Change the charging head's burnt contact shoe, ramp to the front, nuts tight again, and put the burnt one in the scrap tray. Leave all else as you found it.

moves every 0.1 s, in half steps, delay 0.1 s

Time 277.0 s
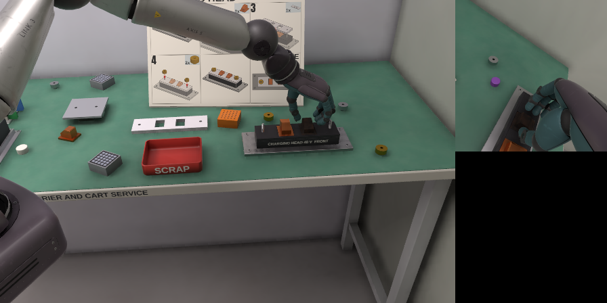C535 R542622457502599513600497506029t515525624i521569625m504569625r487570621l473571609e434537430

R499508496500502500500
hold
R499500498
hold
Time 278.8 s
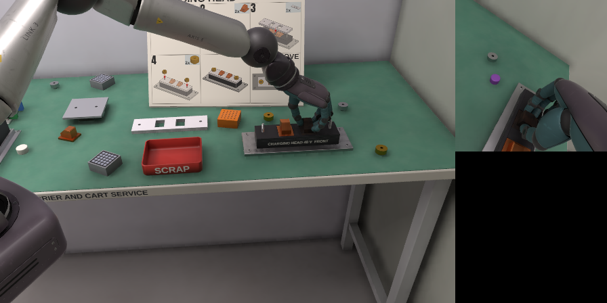C535 R543624457503599513600497505017t515531624i521563625m504563626r487557622l472559609e434538431

R499464498
R497438497500498500500
R487420494500490500500
R455414486500468500500
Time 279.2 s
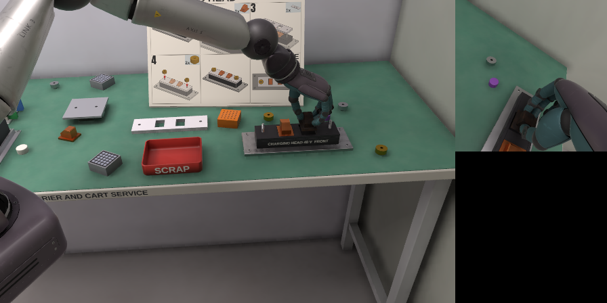C535 R543620457503599513600497505017t515531624i521563625m504563626r487557622l473559609e433536430

R415424477500442500500
R383446470500420500500e507334355
R363468468500406500500e525348332
R354482472500398500500e531380332
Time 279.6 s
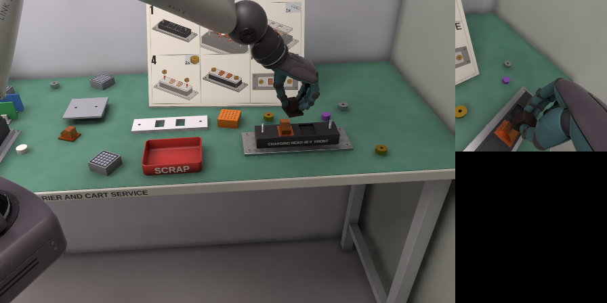C535 R530609453498599513594497534017t515531624i521563625m504563626r487557622l473559609e432517418

R348488474501394497500e527412350
R346490473501392497500
R345492471502390499500
R345496471502390499500
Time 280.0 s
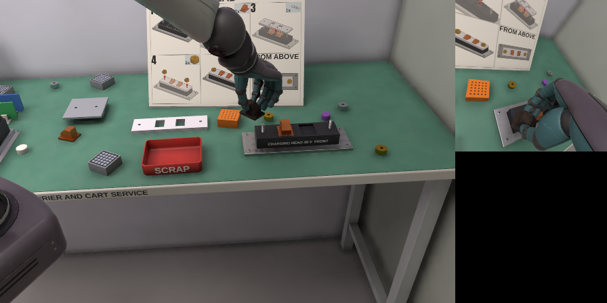C535 R507607449493599510562497579017t515531624i521563625m504563626r487557622l472559609e436500393

R344498469503390501500
R346502468501392502500
R348508467501394502500
R359528470499402503500
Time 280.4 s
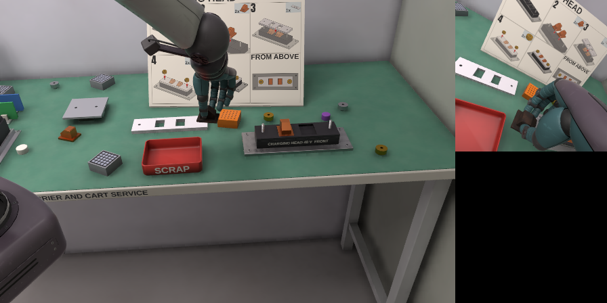C535 R483607444489599504508496600017t515531624i521563625m504563626r487557622l473559609e435496384

R377548472499414503500
R412560479499438504500
R446562485499462504500
R474546492
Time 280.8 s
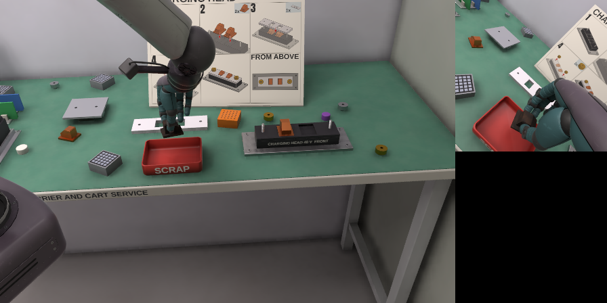C535 R466613440489599499468497595017t515531624i521563625m504563626r487557622l473559609e436496384

Rm500493497
hold
hold
hold
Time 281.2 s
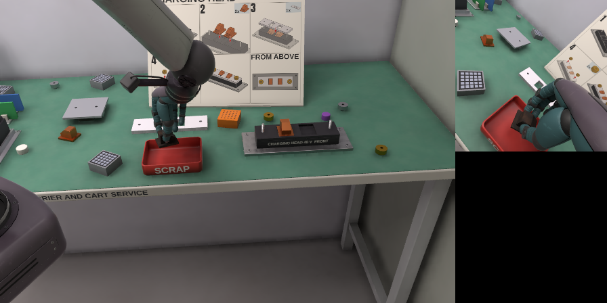C535 R463619440487599498461496592017t515530624i521563625m504563625r487557622l473559609e440499386

hold
R499516498e507510513
R499536496e518518519
R499554496e530528525
R499560496e537530525
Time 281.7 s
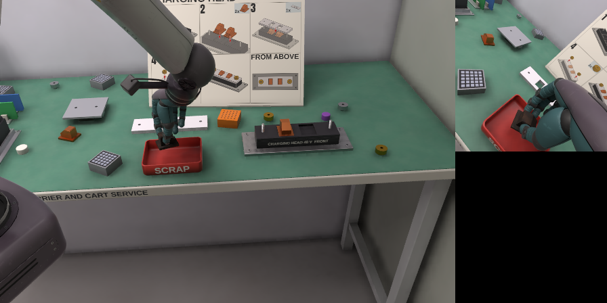C535 R462621440487599498460496592017t515530624i521563625m504563625r487557622l473559609e441500388

R499552498
R499540498
hold
R499510498
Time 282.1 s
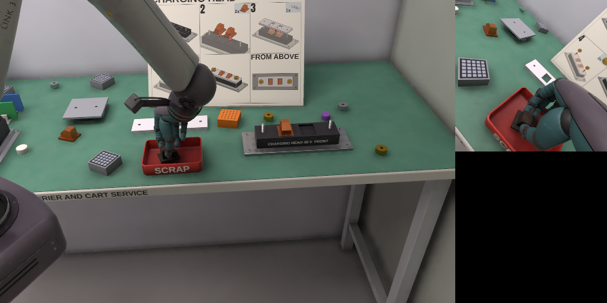C535 R462629440487599498461497592017t515530624i521563625m504563625r487557622l473559609e446504391

hold
hold
hold
Rt501510497i500495498m500495498
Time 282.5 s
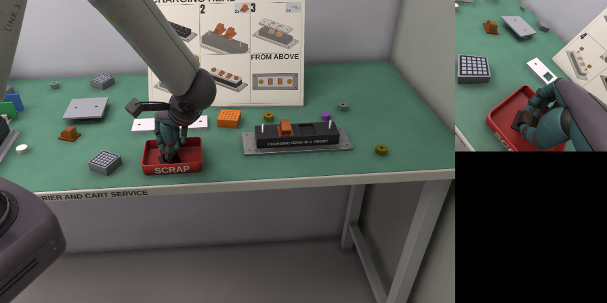C535 R462631439487599498460496592017t515530624i521563625m504563625r487557622l473559609e447505392

R499500498500498500500t500503499i500498499m500498499
R499498498t500499500i500501500m500501500r500501500l500501500
R499494498500500500500t500497500i500503500m500503500r500504500l500504500
R499474498t500495500i500505500m500505500r500506500l500506500
R497446499502498499500t500484500i500516500m500516500r500519500l498519500
R488410502502488499500t500487500i500513500m500514500l498518500
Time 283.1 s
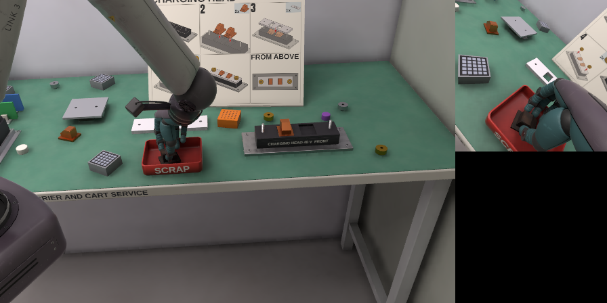C535 R462630440487599498460496592024t515527624i521566625m504566625r487560621l472563609e447505391

R474384509500474500500r500513500l500514500
R447384523500446500500r500506500l502505500
R421402535499418498500
R400436542499394498500
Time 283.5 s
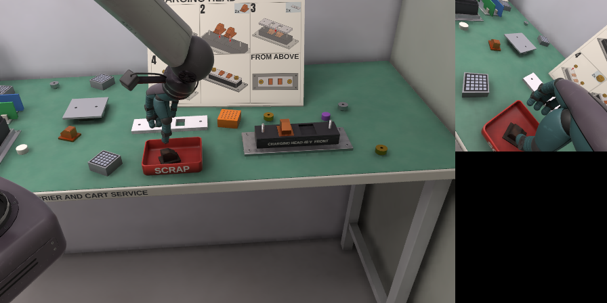C535 R459615441488599498450496586050t515514624i521579625m504580625r487578622l472582610e438498386

R389466546497382499500e482518555
R383486548498376501500e488530572
R382494551498376501500e485536582
R382498551498376501500e481540583
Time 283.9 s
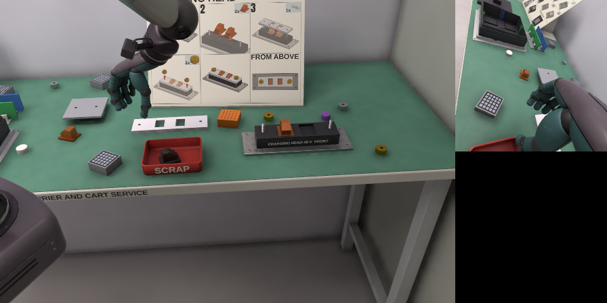C535 R443607448492599491410497543050t515514624i521579625m504580625r487579622l473581610e434499392

R382498549500376500500e471542585
R382498549500374500500e461546586
R382498549501374502500e450548586
R382502549500376500500
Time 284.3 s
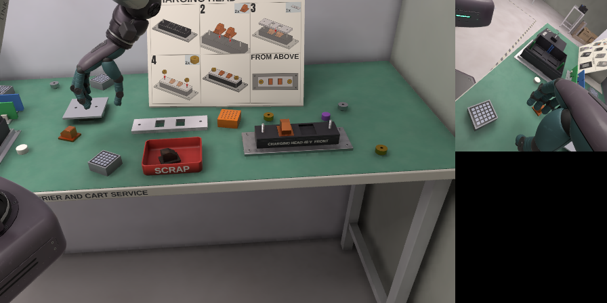C535 R425607456500599488403497477050t515514624i521579625m504580625r487579622l473581610e430505405

R383510548500378500500
R390536544500386500500
R403564537500400500500
R430580525500428500500
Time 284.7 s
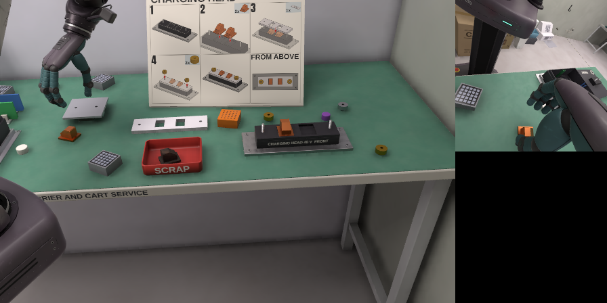C535 R407609464507599490438497422050t515514624i521579625m504580625r487579622l473581610e420513418

R459578515500456500500
R482554504
R494530500
hold
